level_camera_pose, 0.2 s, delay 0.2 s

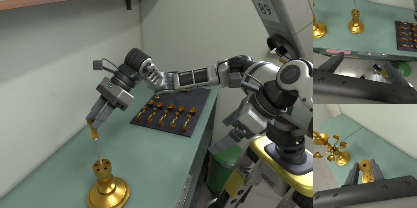R -188 341 486, -62 65 -44, -59 -1 81, 31. L 149 338 410, -50 82 28, 50 0 87, 110. Base. Camera 665, -2 52 86, 100 3 0
R453585371438565456441499581031 L537585352450582528550500587110 B500500500

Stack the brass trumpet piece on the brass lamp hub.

R453590372439566457441499581021
